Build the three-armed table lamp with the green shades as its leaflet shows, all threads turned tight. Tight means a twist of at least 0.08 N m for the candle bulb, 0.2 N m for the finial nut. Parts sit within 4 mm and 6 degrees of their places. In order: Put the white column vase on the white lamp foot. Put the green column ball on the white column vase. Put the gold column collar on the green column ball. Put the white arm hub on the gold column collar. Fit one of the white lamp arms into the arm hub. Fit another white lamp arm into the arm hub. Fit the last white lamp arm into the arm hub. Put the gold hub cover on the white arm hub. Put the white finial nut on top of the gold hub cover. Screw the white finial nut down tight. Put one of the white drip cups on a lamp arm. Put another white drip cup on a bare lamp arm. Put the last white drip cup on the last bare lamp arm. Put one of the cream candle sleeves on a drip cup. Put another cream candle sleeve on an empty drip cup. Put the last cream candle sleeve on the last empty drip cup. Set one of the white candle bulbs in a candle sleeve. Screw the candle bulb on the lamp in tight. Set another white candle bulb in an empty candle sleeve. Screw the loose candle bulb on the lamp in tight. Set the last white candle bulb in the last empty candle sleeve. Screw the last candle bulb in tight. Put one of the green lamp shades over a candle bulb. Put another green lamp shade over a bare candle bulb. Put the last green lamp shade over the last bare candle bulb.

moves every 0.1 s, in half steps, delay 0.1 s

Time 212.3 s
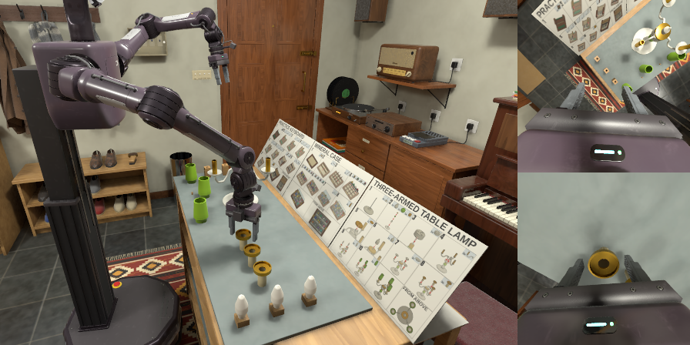C524 R484660475500600500590500457076e431543448 L454556638519598492460500408070e366495649

R498502499500500500460
R498502499500500500460
hold
hold
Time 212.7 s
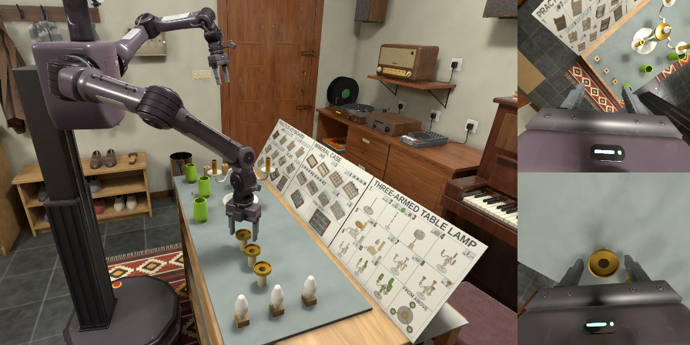C524 R484660475500600500590500457067e431543448 L454556638519598492461500408070e366495649

R497500500501500498460
R497500500501500498490
R498500499500500500490
R498498499500500500490
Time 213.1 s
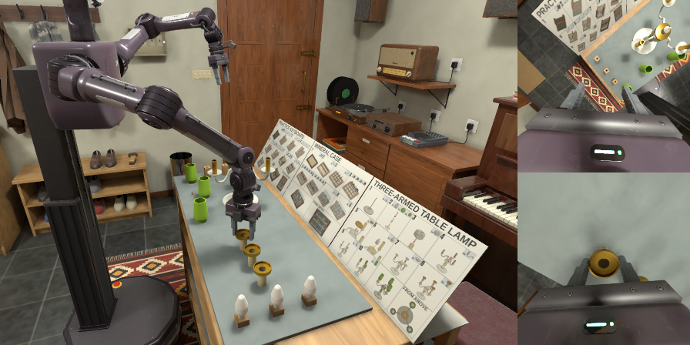C524 R484660475500600501590500457054e431543448 L454556638519598492460500408070e366495649

R497484498
R497464498
R495448506
R488440516
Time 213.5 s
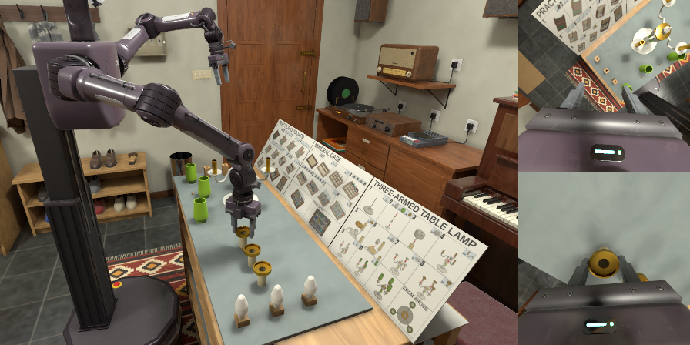C524 R483654475500600501590500457054e430539445 L454556638519598492461500408070e366495649

R480432532e501454493
R473424550
R468424561
R464428566
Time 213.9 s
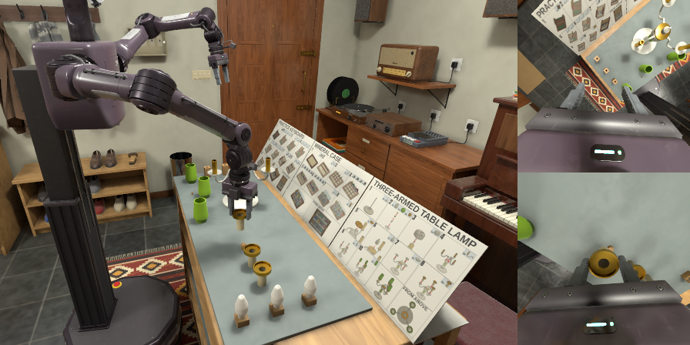C524 R479638484501600501590500457054e430529442 L454555638519598492461500408070e366495649

R463430570
R463432570
R462436572e511466534
R462440575
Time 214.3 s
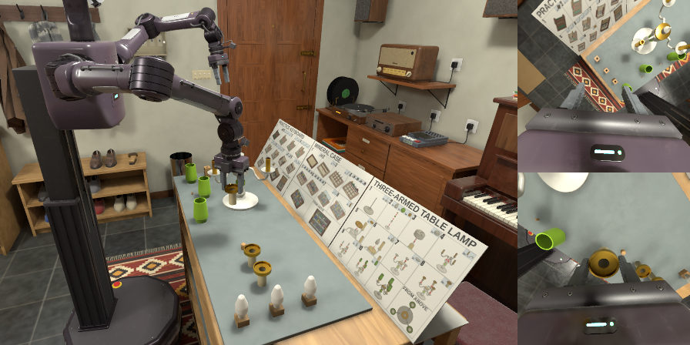C524 R471623499501600501590500457054e431522445 L454556638519598492461500408070e366495649

R459440575
R458440576e510458549
R460442578e509450557
R460446578e505450562
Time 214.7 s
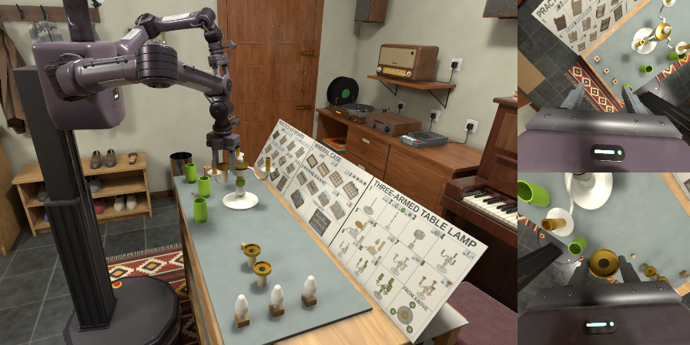C524 R463609516500600500590500457054e432514455 L454555638519598492460500408070e366495649

R458450576e502454562
R462456572e500462558
R467474558e499472553
R475492542e497478543
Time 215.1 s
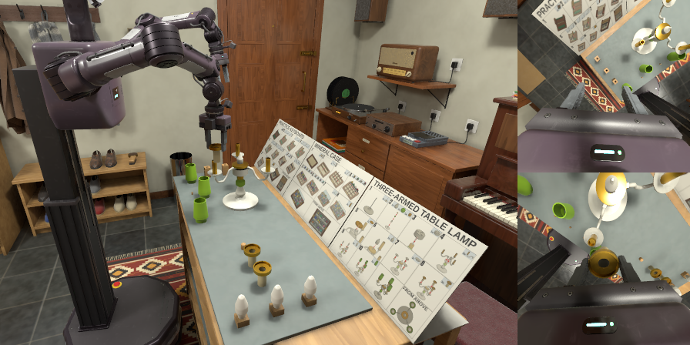C524 R454598533500600500590500457054e433505467 L454556638519598492461500408070e366495649

R487508520e499490527
R498518503
R500516497
hold
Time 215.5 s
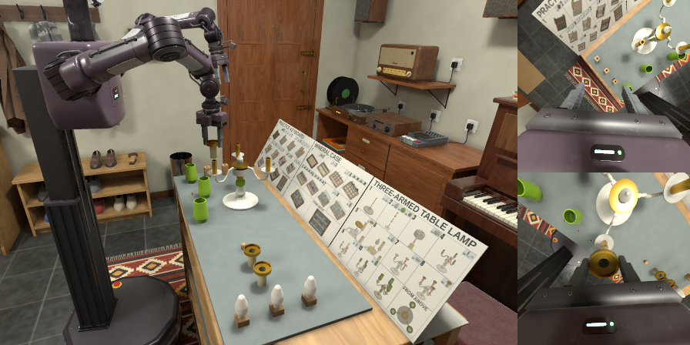C524 R452600538500600500590500457054e433505470 L454556638519598492461500408070e366495649

hold
hold
hold
R497504498
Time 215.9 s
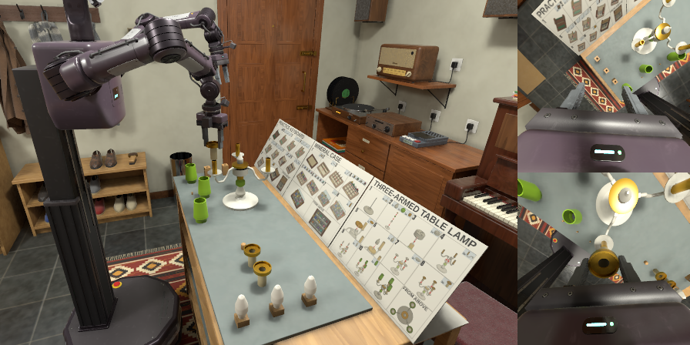C524 R452600538500600500590500457054e433505470 L454556638519598492460500408070e366495649

R500508497
R500510497
R498510496
R498508496
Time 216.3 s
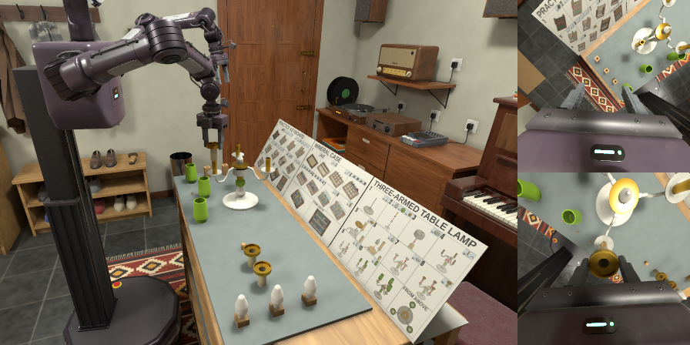C524 R452602538500600501590500457054e433506471 L454556638519598492461500408070e366495649

R498508496
R497510498
R497510498
R500508497
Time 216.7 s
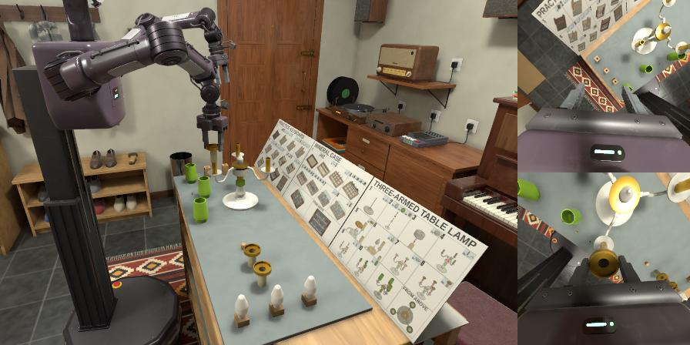C524 R452604538500600500590500457054e433507471 L454556638519598492461500408070e366495649

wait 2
R497500498
hold
R497500498
hold
R498500496
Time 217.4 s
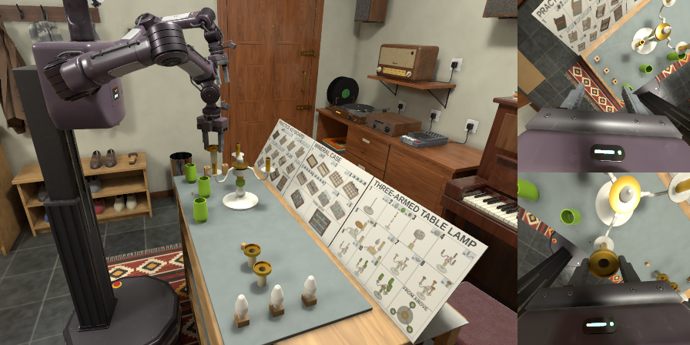C524 R453604538500600500590500457054e434507471 L454556638519598492461500408070e366495649

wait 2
R497502498499500502500
hold
R497504498
R498518496
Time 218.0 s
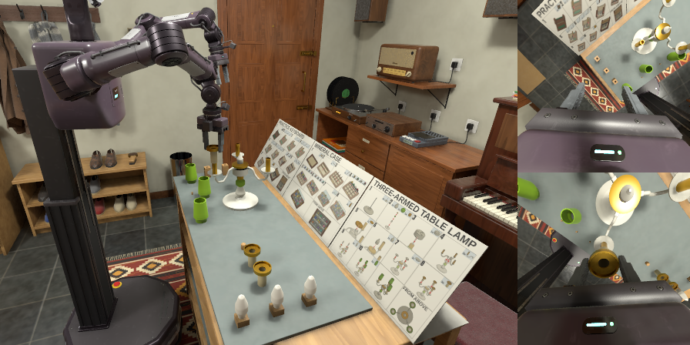C524 R452604538499600500590501457054e434507471 L454556638519598492461500408070e366495649

R498536496
R497546498
R497548498
R497540498
